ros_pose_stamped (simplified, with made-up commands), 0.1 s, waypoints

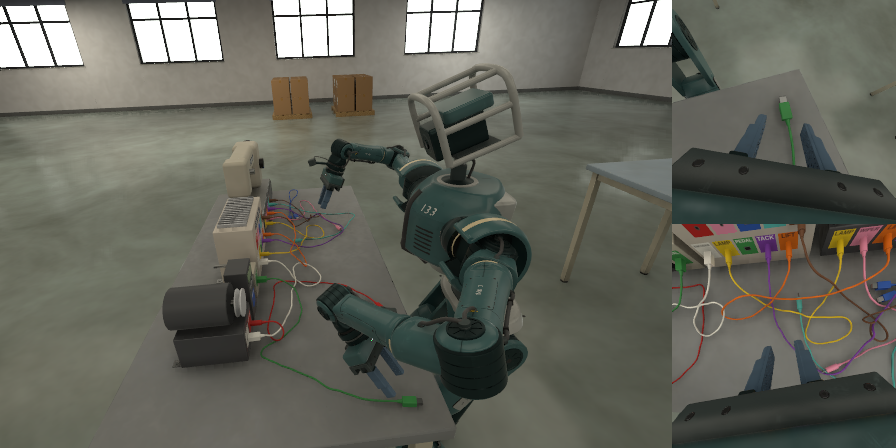R 356 -371 171, 37 6 -93, 17 -99 0, 29. L 265 315 51, -53 32 -79, 53 85 -1, 49. Base. Camera 420 808 672, -8 -89 -45, -99 11 -3
right_pose: {position: {x: 0.3561, y: -0.3713, z: 0.1713}, orientation: {x: -0.978, y: -0.082, z: -0.192, w: 0.015}}
right_gripper: {position: 0.0290}
left_pose: {position: {x: 0.2653, y: 0.3147, z: 0.0511}, orientation: {x: -0.262, y: -0.909, z: -0.086, w: 0.314}}
left_gripper: {position: 0.0486}
base: {forward: 0.0000, left: 0.0000, turn_left: 0.000}

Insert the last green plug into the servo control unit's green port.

right_pose: {position: {x: 0.3560, y: -0.3718, z: 0.1711}, orientation: {x: -0.977, y: -0.081, z: -0.195, w: 0.017}}
left_pose: {position: {x: 0.2399, y: 0.3312, z: 0.0315}, orientation: {x: -0.258, y: -0.909, z: -0.084, w: 0.315}}
base: {forward: 0.0000, left: -0.0003, turn_left: 0.000}
